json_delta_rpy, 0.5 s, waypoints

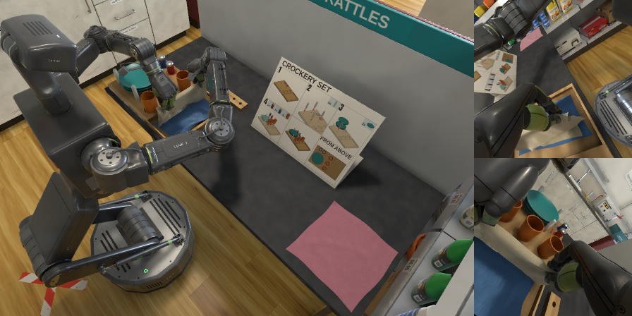R 518 74 914, 11 8 -99, -13 99 6, 0, tips 14 35 125, 25 50 126, 6 49 126, -10 43 56, -22 41 51. L 334 46 914, -9 6 -99, -15 99 7, 0, tips 14 -38 126, 25 -48 125, 7 -51 126, -10 -43 56, -22 -42 51. Base. Camera 18 -760 1753, 37 44 -82, 76 -65 0

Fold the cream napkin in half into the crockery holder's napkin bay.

{"right": {"position": {"x": 0.2, "y": 9.7, "z": 8.6}, "rotation": {"roll": -0.5, "pitch": -0.4, "yaw": -1.2}, "thumb": {"thumb_x": 1.5, "thumb_y": 14.4, "thumb_z": -4.6}, "index": {"index_x": -2.6, "index_y": -7.5, "index_z": -3.0}, "middle": {"middle_x": -0.4, "middle_y": -6.8, "middle_z": -3.5}, "ring": {"ring_x": -0.2, "ring_y": 0.3, "ring_z": -0.1}, "little": {"little_x": 0.4, "little_y": 0.0, "little_z": -0.1}}, "left": {"position": {"x": 0.5, "y": 14.7, "z": 0.5}, "rotation": {"roll": -0.6, "pitch": -0.1, "yaw": -2.1}, "thumb": {"thumb_x": 2.3, "thumb_y": -15.4, "thumb_z": -4.8}, "index": {"index_x": -2.7, "index_y": 6.8, "index_z": -2.6}, "middle": {"middle_x": -0.8, "middle_y": 6.4, "middle_z": -3.2}, "ring": {"ring_x": -0.1, "ring_y": -0.2, "ring_z": -0.2}, "little": {"little_x": 0.3, "little_y": 0.0, "little_z": 0.0}}, "base": {"forward": 0.0, "left": -0.2, "turn_left": 0.0}}
